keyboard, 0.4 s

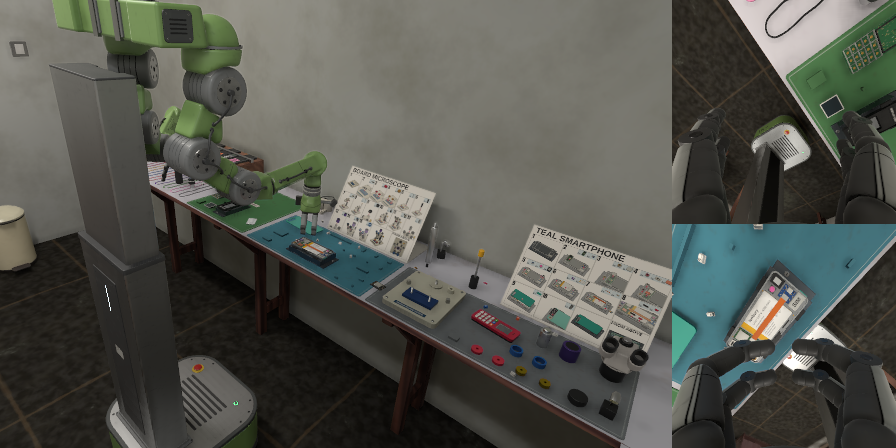R -48 693 1310, -3 100 1, -1 1 -100, 16, tips 19 -16 130, 18 16 131, -18 16 131, -18 -16 131. L -616 664 1689, 0 100 0, 97 0 24, 126, tips 19 74 147, 18 -74 147, -18 -74 147, -18 74 147. Base. Camera 807, 3 45 89, 100 -7 0

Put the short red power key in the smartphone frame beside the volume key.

R> d12 r28 w1 e32 x2 thumb 0 1 0 middle 0 -1 0 ring 0 1 0
